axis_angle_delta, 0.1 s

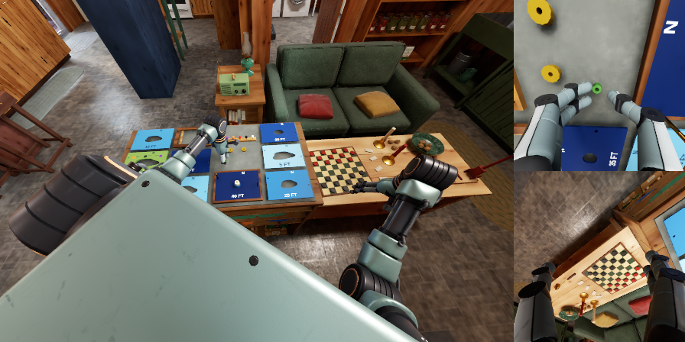R 544 -195 176, 16 0 -99, 0 100 0, 126, tips 0 -75 146, 12 74 147, -12 74 147. L 463 451 42, 0 0 -100, -81 -59 0, 22, tips 0 20 146, 12 -19 146, -12 -19 146. Base. Head 32 58. Camera 112 38 757, 45 28 -85, 53 -85 0

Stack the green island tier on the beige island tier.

right position: 0.0 0.0 0.0
left position: 0.1 0.0 -0.4; gripper: 2.2; thumb: 0.0 0.0 -0.1; index: 0.0 0.0 0.0; middle: 0.0 0.0 0.0
base: 0.0 0.0 0.0
